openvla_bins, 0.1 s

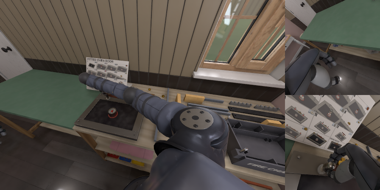R -290 -18 766, 0 74 68, 56 -56 61, 16, tips 13 29 124, 24 61 125, 6 60 125, -10 43 56, -22 42 51. L -664 200 439, 0 74 67, 61 53 -59, 29, tips 15 -24 125, 24 -69 125, 6 -69 126, -10 -40 66, -21 -39 60. Base. Head -51 42. Camera 596, 0 -74 -67

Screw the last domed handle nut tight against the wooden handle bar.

128 128 128 128 128 128 42 128 125 128 128 130 128 128 130 128 128 128 128 128 128 128 128 128 128 128 128 128 79 128 128 128 128 128 128 128 128 128 128 128 128 128 128 128 128 128 128 128 128
